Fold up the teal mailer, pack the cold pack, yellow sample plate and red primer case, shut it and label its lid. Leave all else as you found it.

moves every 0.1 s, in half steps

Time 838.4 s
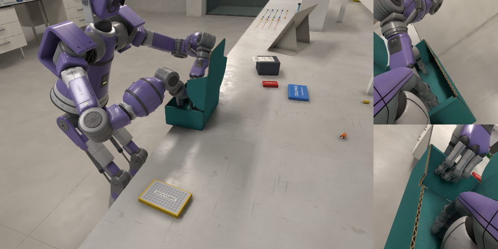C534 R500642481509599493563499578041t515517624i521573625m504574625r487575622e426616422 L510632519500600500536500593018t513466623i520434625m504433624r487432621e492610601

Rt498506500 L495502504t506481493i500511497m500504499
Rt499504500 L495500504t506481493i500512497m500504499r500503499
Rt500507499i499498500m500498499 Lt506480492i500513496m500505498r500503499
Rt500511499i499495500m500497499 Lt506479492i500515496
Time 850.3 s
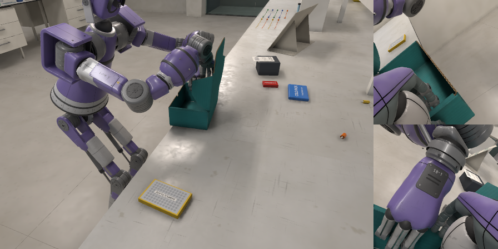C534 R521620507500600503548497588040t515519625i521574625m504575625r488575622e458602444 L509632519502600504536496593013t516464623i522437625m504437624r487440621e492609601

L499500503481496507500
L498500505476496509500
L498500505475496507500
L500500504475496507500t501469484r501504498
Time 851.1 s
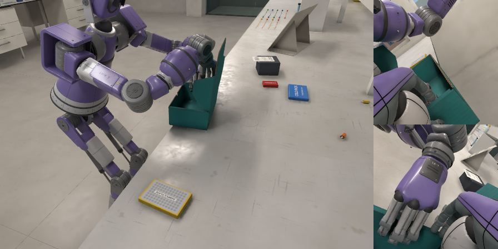C534 R521620507500600503548497588040t515519625i521574625m504575625r488575622e458602444 L508631519493597476531525592011t516462622i522435626m504435625r488437622e484614610

Lt502468483i498524490
Lt502468482i498525490m500510496r500506498
Lt503467482
Lr501507498
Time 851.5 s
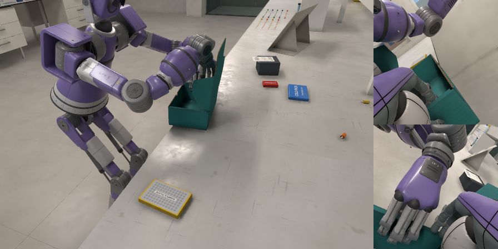C534 R521620507500600503548497588040t515519625i521574625m504575625r488575622e458602444 L508631519493597476530525592011t516461622i522435626m505436625r487437622e484614610

hold
L498500501
hold
L498500501
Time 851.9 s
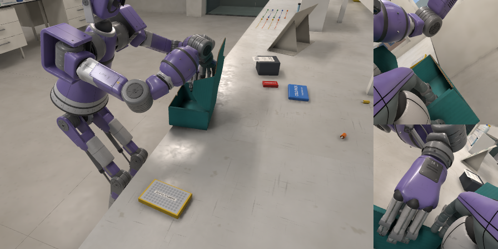C534 R521620507500600503548497588040t515519625i521574625m504575625r488575622e458602444 L508631519493597476530525592011t516461622i522435626m505436625r488437622e484614610

hold
Lt502468483r500507497
hold
L499502498506500498500
L499502498518500495500
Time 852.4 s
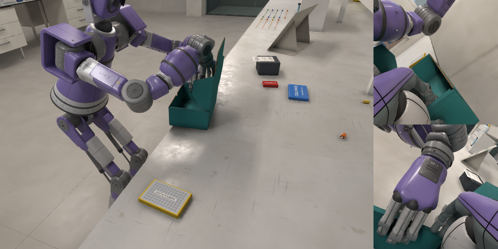C534 R521620507500600503548497588040t515519625i521574625m504575625r488575622e458602444 L508631519494598479531522593011t516462622i522435626m504436625r488438621e484614610

L499504496525500493500
L499506496527498492500
L499506496529498491500i498523490m500508496r501505499
L499508496529500491500
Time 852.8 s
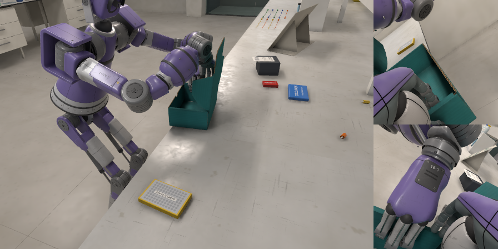C534 R521620507500600503548497588040t515519625i521574625m504575625r488575622e458602444 L507632519500600498531501595012t516464623i521437625m504437623r488439621e489611605

L499510498523500493500t503467482i498521491m500507497r500503499
hold
Lt503465481i499519493
Lt504463479i500520492
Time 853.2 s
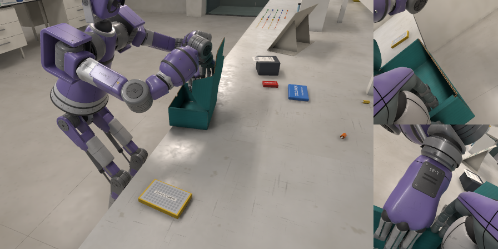C534 R521620507500600503548497588040t515519625i521574625m504575625r488575622e458602444 L507632519503600505531494595012t515465624i520438624m504438623r488440620e492609602

R500500500
R500498500502498499500
R499494503504498494500e495500491
R501494504506498493500
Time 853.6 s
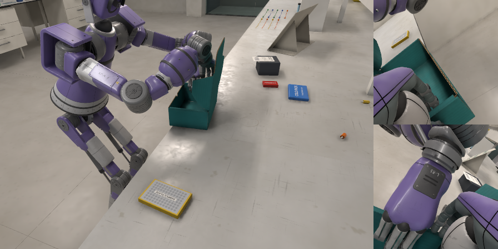C534 R521619507502600505547495588040t515519625i521574625m504575625r488575622e457602444 L508632519503600505530495595012t515465623i521438624m504438623r488440620e492609602

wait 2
R500500500
hold
R498506501500498500500 Lt504464480i499519493m501506499
R499516503500490500500
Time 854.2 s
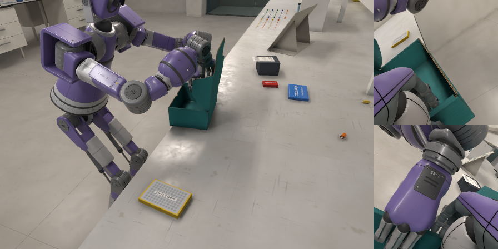C534 R521619508503600506546493589040t515519625i521574625m504575625r488575622e457603443 L508632519503600505530495595012t515465623i521438624m504438623r488440620e492609602

R500522504500488500500
R500520504
R501518502
R500516500 Lt504465481m500506498r500501500
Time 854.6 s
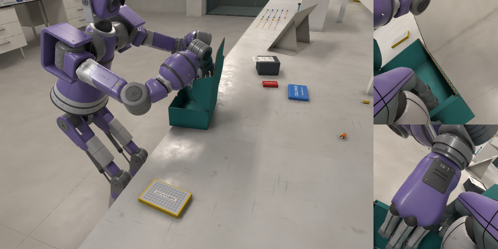C534 R521623509503600507541493591040t515519625i521574625m504575625r488575622e456605444 L508632519503600505530495595012t515465623i520438624m505437624r488440620e492609602

R501520497
R501526497i500501501
R501530497
Lt505466482i500518494
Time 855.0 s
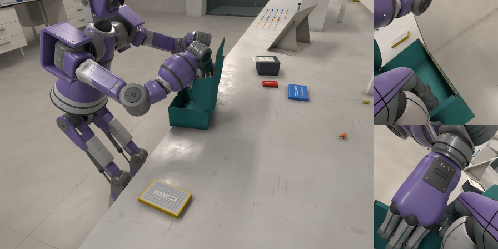C534 R521623509504600509541490591040t515519625i521573624m504575625r488575622e456606444 L507632519503600505530494595012t515465623i520438624m505437624r487439621e492609602

hold
Ri500503502
hold
hold
R500534496i500504502
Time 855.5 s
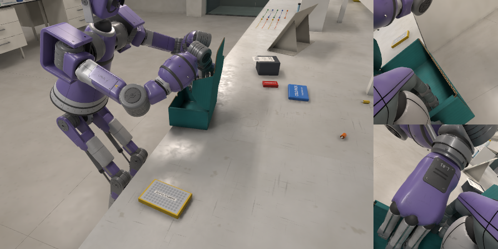C534 R521623509504599510541489591039t515519625i521572625m504574625r488575622e456606444 L507632519503600505530494595012t515465623i521437625m505437624r487439621e492609602

R500536496
R500538496i500505502
hold
Ri500505502
Ri500506502
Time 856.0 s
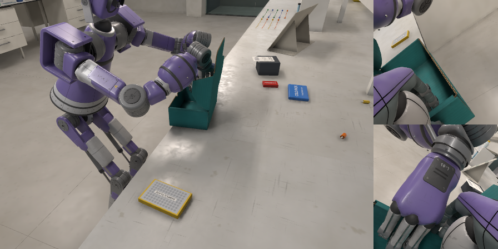C534 R521623509505599511541488590040t515519625i521573626m504574625r488575622e455606444 L507632519503600505530494595012t515465623i521437625m505437624r487439621e492609602

hold
R501538497
Ri500506501
Ri500507501
hold
R501542497
R503544497
hold
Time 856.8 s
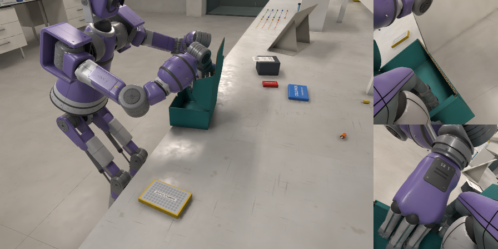C534 R521623509505599511541488590040t515519625i521574625m504574625r488575622e455607444 L507632519503600505530494595012t515465623i521437625m505437624r487439621e492609602

R501544497
hold
hold
Ri499507502
R503544497
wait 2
R503542497 L500508500501498502500t502482493i500509497m500503499r500501500
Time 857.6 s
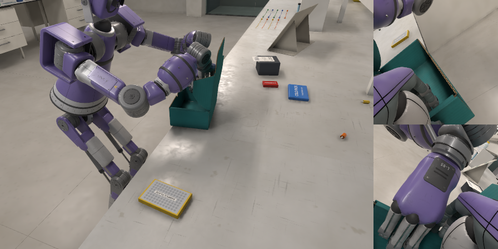C534 R521623509505599511541488591040t515519625i521574625m504574625r488575622e455607444 L507632519503600505530494595012t515465624i521437625m505437624r487439621e492609602

R503540497 L498508501499496503500t499500500i500501500m500501500r500501500
R503538497 L497508499497496503500t500501500i500499500m500499500r500499500
R503536497 L496508500497496503500t501501499i500498500m500498500r500498500
L497506499496496501500t502500499i500497500m500497500r500497500
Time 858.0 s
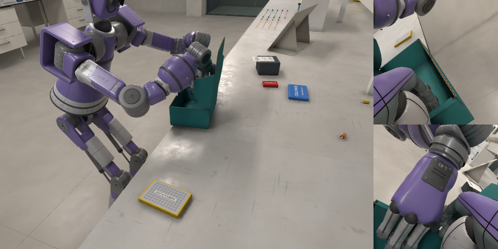C534 R521623509504599511541488591041t515519625i521575626m504574625r488575622e455607444 L506632519501600503527497596017t514469624i521436625m505437624r487439621e490610603

L499504498496494501500t501500499i500497500m500496500r500496500
L499506498494494502500t501501499i500497500
R503536497i499505501 L502510499t501500500i500499500m500500501
L502516499498498501500t502499500i500501500m500502500r500499500
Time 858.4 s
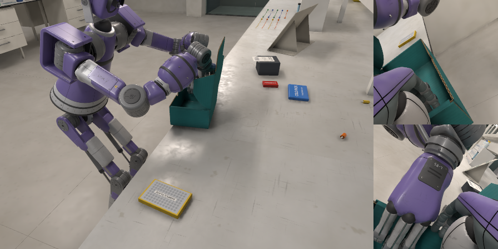C534 R521623509504599511541489591041t515519625i521576626m504574625r488575622e455607444 L505633519501600500524500597023t515472623i521433625m505433624r487435621e489611605

L502520499
Ri499504500 L504522500
Ri499503500 L504522500t501497499
Lt500497499
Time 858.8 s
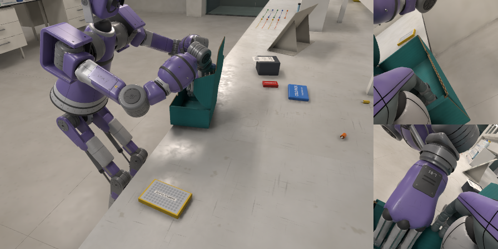C534 R521623509504599510541489591041t515519625i521577625m504574625r488575622e455607444 L505637519501600500523500597022t516472624i521434625m505435624r487434621e488613606

Ri499502501 L504508500m500501500
Ri499501501 Lt500497499i500501500
Ri499501502 Lt500496499m500502500
Ri499500502 Lt500495499i500502500m500500501r500501501
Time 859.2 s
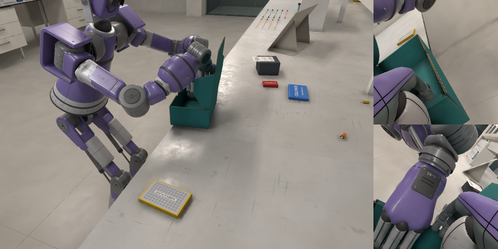C534 R521623509504599510541489591041t515519625i521576625m504574625r488575622e455607444 L505638519501600500523500597022t516471623i521434625m505434624r487434621e488613606

R503534497 Lt501480494i500511497m500504499r500503501
L504504500501500502500t503466486i499520493m500509497
Lt504462481i499523491m500512495r501506498
Lt505462481i499524491m500513495r501508497
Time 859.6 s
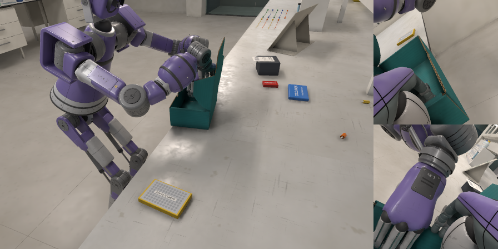C534 R521623509504599510541489591040t515519625i521574626m504574625r488575622e455607444 L505638519500600500523500597018t515468623i520435625m504435624r488435622e488613606

L504504500m500513495
Lt505462481r500507498
R503534497
hold
R503530497i500502501 L505504502
R503528497
R503526497
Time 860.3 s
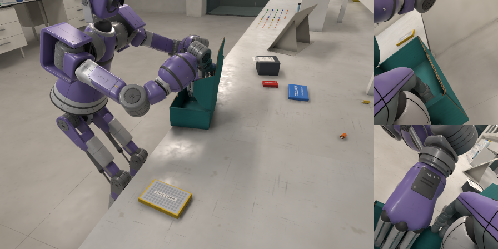C534 R521623509504599510541489591040t515519625i521574626m504574625r488575622e455606444 L505637519500600500524500597018t515468623i519436625m504435624r487436622e488613606

R503524497i500502500
R503520497 L506504504
R501518497
R501516497
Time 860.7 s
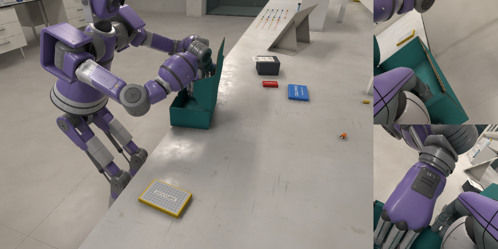C534 R521623509504600509541490591041t515519625i521576625m504574625r488575622e456606444 L505637519500600500524500597017t515467623i519436625m504435624r487436621e488613606

R501514497
hold
R502514499i499500500
Ri499499500
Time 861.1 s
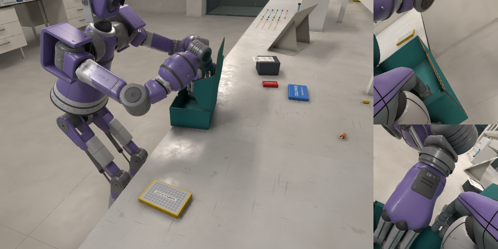C534 R521622509503600508541491591041t515519625i521575625m504574625r488575622e456606444 L505638520500600500524500597012t516465623i519438624m504438624r487438621e487613606

Ri499499501
Lt504466482r501505498
hold
hold
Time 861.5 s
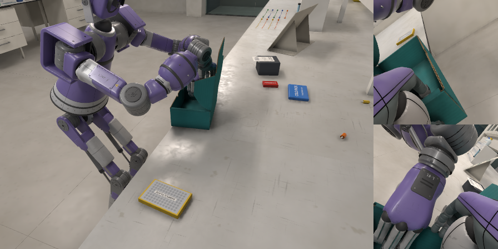C534 R521622509504600508541491591040t515519625i520575626m504574625r488575622e456605444 L506638520500600500523500597005t516460621i519441624m504441623r488440620e487613607

Lt504466482i501521491m501511496
Ri500499500 Lt504470484i501522490r500503500
hold
R501510497i501497499
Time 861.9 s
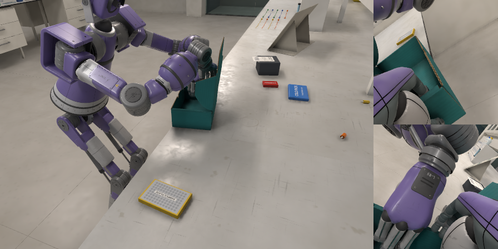C534 R521623509504600508541492591041t515519625i520577626m504573624r488575622e456606444 L506638519500600500523500597003t516460621i517442624m505441623r488441620e487613606

R500500496493500503500i501496499m500502502 Lm500510496r500504499
R499490496491498504500
R499482498491498505500i500495499m500502502
R500480500m500500499
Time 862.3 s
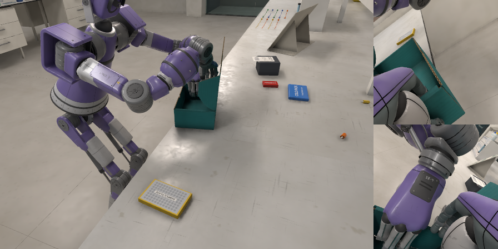C534 R521620508501600503540497591040t515519625i521573625m504575626r488575622e458603445 L506638519500600500523500597003t516460621i516442624m504442623r487443620e488613606

R500488500496500501500i500501500m500499499
hold
Li503523490r501503499
hold
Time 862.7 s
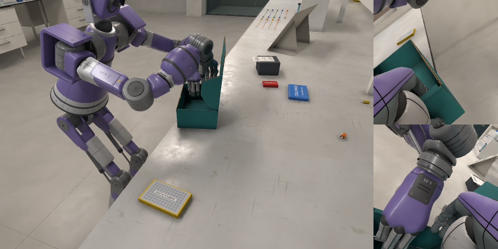C534 R521619508501600501540498591040t515519625i521574625m504574625r488575622e458601445 L506638519500600500523500597003t517460622i520441624m505442623r488443620e487613606

hold
Lt501469484i499521490
R499502503502500499500 L500502500
R497508510507502497500
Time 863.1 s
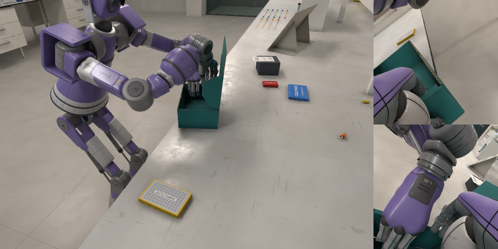C534 R521619508501600503541497591040t515519625i521574625m504574625r488575622e458601445 L506638519500600500523500597003t516460622i516442624m504442623r488444620e487613607

R497514514509504496500 Li504523489m500509495
R497518510506504498500
R497518503
R500516500
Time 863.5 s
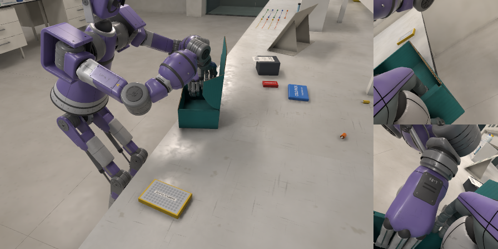C534 R520622510503600506542493590040t515519625i521574625m504574625r488575622e456605445 L506638519500600500523500597003t516460622i518441624m504443623r488444620e488613606

R500520500500500500500
R500526500
R499530498i500502501
hold
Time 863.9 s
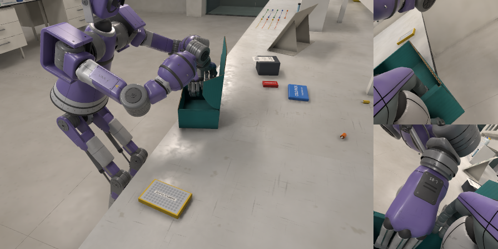C534 R520623511505600509542490590039t515519625i521572624m504574625r488575622e456606444 L506638519500600500523500597003t516460622i518441624m504442623r488444620e487613606

Ri500503502
R501528497
Ri500504502 Lt501470483m501510495
hold
Ri500505502
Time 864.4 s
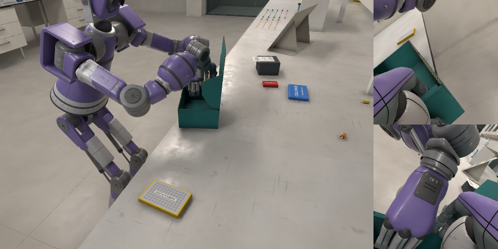C534 R520623511505599509542490590039t515519625i521572625m504574625r488575622e456607444 L506638519500600500523500597003t516460622i518441624m504442623r488444620e487613606

hold
R501522497
R501502497i500506502
R502484493 L504502500500502500500
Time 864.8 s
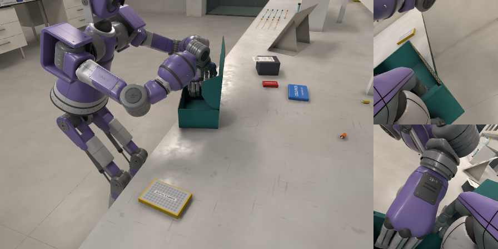C534 R520622510504600508542491590040t515519625i521574626m504574625r488575622e456606444 L506638519500600500523500597003t516460622i518441624m504442623r488444620e487613606

R503474480494504502500 L515502499500506500500
R503472463496508501500i500498499 L526500496500512500500t501471485r500503499
R503484445496512501500i500497499e488482468 L536500493500518500500
R505494434498514501500i500497499 L542500492500522500500
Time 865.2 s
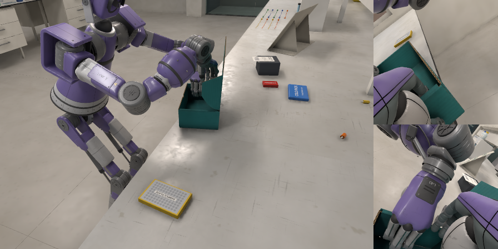C534 R520618503503600505547494588041t515519625i521576626m504574625r488575622e455602441 L511638519500600500531500595003t516460622i518441624m504442623r488444620e490612603

R504502432498516501500 L544500492500524500500
R503506435498516501500 L545500489500522500500
R501506435497514503500 L543502490501522497500
R499506442497512503500 L538502492501520497500
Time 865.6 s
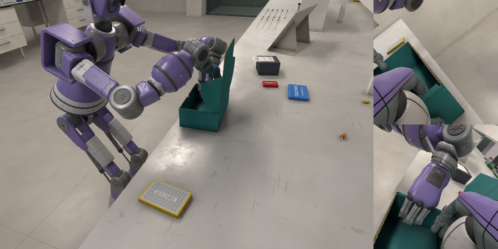C534 R521618488502600503557496582040t515519625i521575626m504574625r488575622e450602433 L520638517500600500547500588003t516460622i518441624m504443623r488444620e495611593

R500504468 L522502496
L507502497
L500502500500500500500
Lt500471484
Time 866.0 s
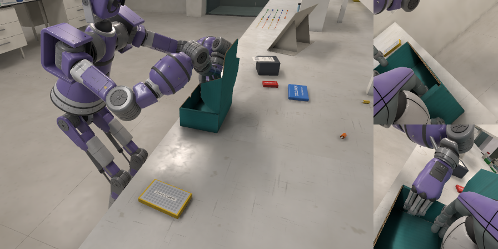C534 R521619484502600503559497580040t515519625i521575626m504574625r488575622e449602432 L523638516500600500551500586003t516460622i518441624m504443623r488444620e496610590

R500500500
Lt499474487r500502499
R491522488497502497500 Lt499488495i502510496m500504498r500501500
R477552474491506493500 Lt500501500i500499500m500499500r500499500
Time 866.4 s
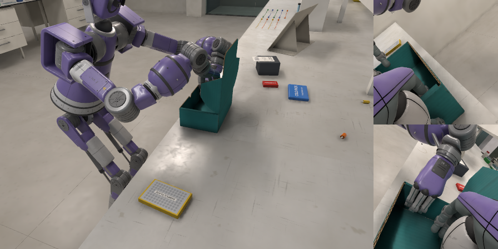C534 R520622483503600501560497580040t515519625i521575626m504574625r488575622e447603431 L523638516500600500551500586004t516460622i519441624m504442623r488444620e496610590

R470574467490506491500
R471582468491506493500 Lt500501500i499499500m500498500r500498500
R479574478494504496500 Lt500501500i499498500m500498500r500497500
R487562488497502497500 Lt500503500i499496500m500496500r500496500
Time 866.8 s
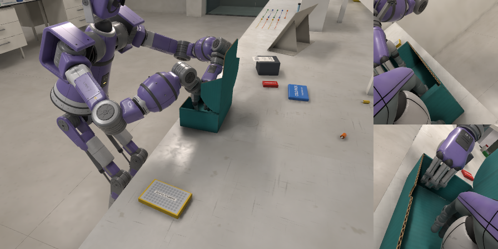C534 R515638477508600495563499578040t515519625i521575626m504574625r488575622e437612426 L523638516500600500551500586009t516463623i518438625m504440623r488442620e496610590

R493550494 Lt499513501i501490500m500491501r500490501
R499540496 Lt499513501i502490500r500490501
R500526500 Li503495501m500494502
R500524500498500501500 Lt500504501i502500501r500496501
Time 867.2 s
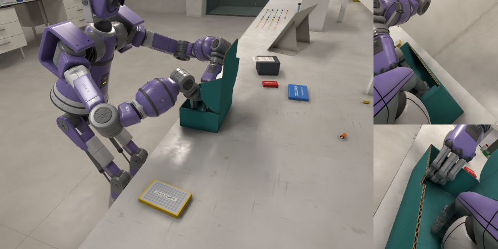C534 R514642476509599494563498577041t515518624i521574626m504574625r488575622e434615425 L523638516500600500551500586030t515475623i520429625m504431625r488432621e496610590

Rt500501500 L504502499t500501501
Rt500502500i501500500 Li501501500
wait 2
Rt500503500 L504500499
R499524498 L506500500
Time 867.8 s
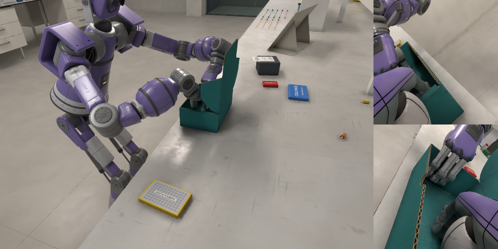C534 R514642476510599494564499577041t515518624i521574625m504574625r488575622e434615426 L523638516500600500551500586030t515476624i521431625m504431625r488430622e496610590

hold
Rt500504500
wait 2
R499526498
R499530498t500505500
R501532497
hold
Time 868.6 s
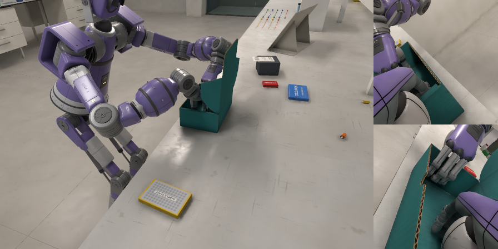C534 R514642476510599494564499577041t515518624i521574625m504574625r488575622e434615426 L523638516500600500551500586030t515476624i521431625m504431625r488430622e496610590

hold
R499534498 L512464493500492500500
Rt499506500 L521426488500482500500
R499536498 L525410486500478500500
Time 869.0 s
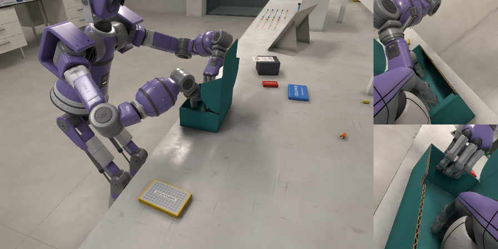C534 R514642476510599494564499577041t515518624i521574625m504574625r488575622e434615426 L526627515500600500544500590030t515476624i521431625m504431625r488430622e498607589

R501538497 L527416492498478501500e518456495
Rt499507500 L535438514487480505500
L547460538475482507500
L554474550469482508500
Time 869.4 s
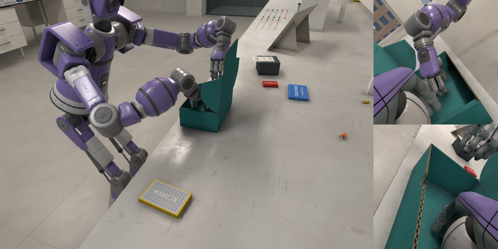C534 R514642476509599493564499577041t515518625i521574625m504574625r488575622e435615426 L533615519498599487530513595030t515476624i521431625m504431625r488430622e499601592

L554476552467482508500
Rt499508499 L553476555467482508500
L554476552467482508500
Rt499508499 L555478548467482508500
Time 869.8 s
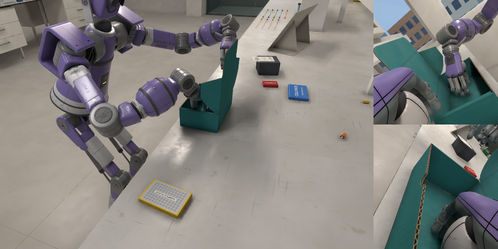C534 R514642476510599493564499577041t515518624i521574625m504574625r488575622e435615426 L543609530495593463516538591030t515476624i521431625m504431625r488430622e495603600

Rt499509499 L558482540469484508500
L576486518468484506500
L591490491471486503500
L595496468475490501500
